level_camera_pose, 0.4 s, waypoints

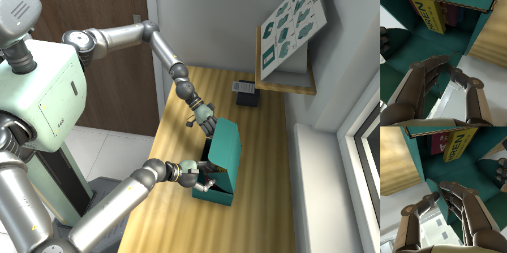R 89 852 498, 82 52 23, -3 -37 93, 2, tips 0 -16 144, 23 2 145, 0 3 146, -23 5 145. L 138 851 685, 64 50 -59, 44 39 81, 0, tips 0 13 144, 23 0 144, 0 -5 147, -23 -5 145. Base. Camera 1810, 1 76 65, 100 -1 0
R522713375582552523497463593002t500500500i500500500m500500500r500500500 L534713421564550441544539581000t500500500i500500500m500500500r500500500 B500500500

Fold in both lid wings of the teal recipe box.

R518719375591536523487474596000t500508497i500497499m500496499r500497499 L531719423571532438555529578000t500491496m500509496r500506498
